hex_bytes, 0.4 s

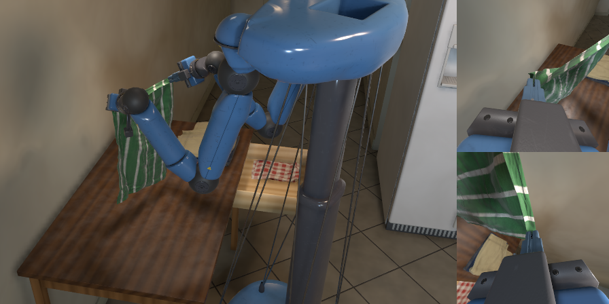R -179 746 1655, -70 50 50, -41 -87 29, 2. L -342 747 1425, -44 49 75, 89 32 31, 2. Base. Camera 2041, 1 54 84, 100 -3 0

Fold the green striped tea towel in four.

7FF7E17FF8378047EBFC57E28097FA72C84C4F6FBE800800800
